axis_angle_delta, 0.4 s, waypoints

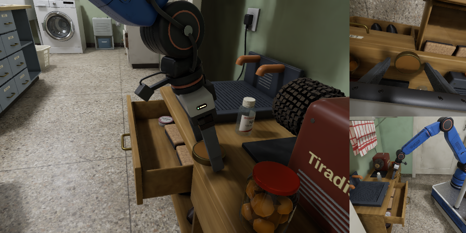R 473 776 158, 13 32 -94, -91 41 1, 102. Camera 750 454 455, -69 55 -46, 61 79 3

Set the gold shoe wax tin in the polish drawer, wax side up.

position: 0.0 0.0 0.0; rotation: 0.86 -0.31 -0.40 0.3; gripper: 6.6
